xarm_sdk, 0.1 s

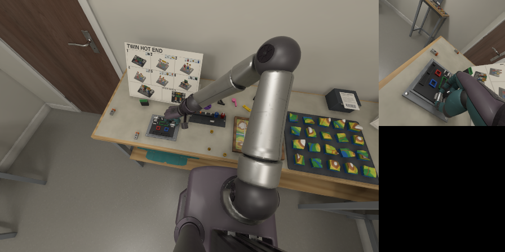R 400 311 35, 0 1 -100, 4 100 1, 10, tips 15 30 125, 15 65 126, 7 45 63, -10 42 56, -22 42 51. Base. Camera 6 164 791, 46 6 -88, 14 -99 0
arm.set_servo_cartesian([400.2, 311.1, 34.9, 179.2, 0.1, 177.8])
arm.set_gripper_position(88)
arm.move_thumb(14.6, 29.9, 124.6)
arm.move_index(14.9, 64.7, 125.6)
arm.move_middle(6.6, 45.1, 62.9)
arm.move_ring(-10.0, 42.5, 56.2)
arm.move_little(-21.8, 41.6, 51.2)
base.move(0.0, 0.0, 0.0)

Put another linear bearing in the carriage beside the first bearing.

arm.set_servo_cartesian([400.2, 311.1, 34.9, 179.3, 0.1, 177.8])
arm.set_gripper_position(125)
arm.move_thumb(14.6, 25.9, 124.6)
arm.move_index(14.9, 68.7, 125.6)
arm.move_middle(6.5, 45.2, 63.0)
arm.move_ring(-10.0, 42.7, 55.8)
arm.move_little(-21.0, 40.9, 51.3)
